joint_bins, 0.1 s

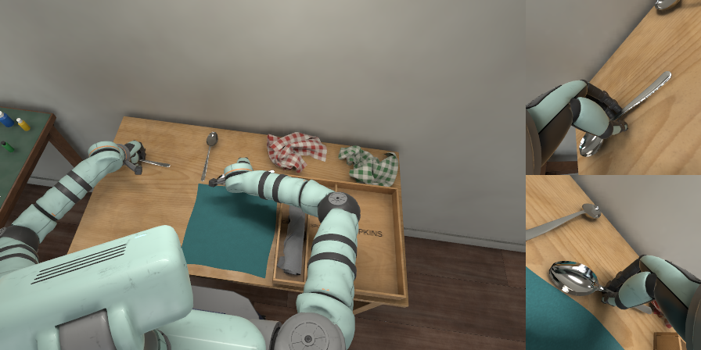R joints 75 29 -89 82 56 -73 110, 551 -37 13, 0 0 -100, 100 -1 0, 0, tips 11 31 105, 18 40 105, 3 41 105. L joints 31 46 -29 89 52 -69 51, 559 303 13, 0 0 -100, -100 1 0, 13, tips 13 -26 105, 18 -52 106, 3 -50 105. Torso joints 269. Base. Camera 52 -138 985, 47 3 -88, 14 -99 3

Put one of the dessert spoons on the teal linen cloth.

128 128 128 128 128 128 128 9 128 126 128 128 130 128 128 130 128 128 128 128 128 128 128 128 76 128 128 128 128 128 128 128 128 128 128 128 128 128
